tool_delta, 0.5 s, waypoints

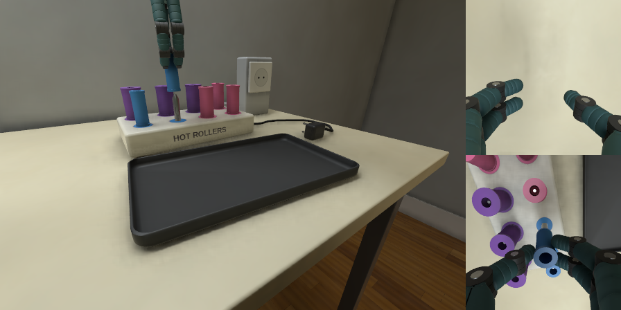R -113 -13 399, 1 100 -1, 39 -1 -92, 17, tips 0 -17 146, 12 17 146, -12 17 147. L -421 -4 62, 2 100 1, -54 0 84, 46, tips 0 32 146, 12 -31 147, -12 -31 147. Base. Head -33 24. Camera 946, 0 41 91, 100 0 0

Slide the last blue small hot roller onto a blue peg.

R502501510500500500485t500507498i500496499m500493498 L500500500500500500501t500500500i500500500m500500500 B500500500
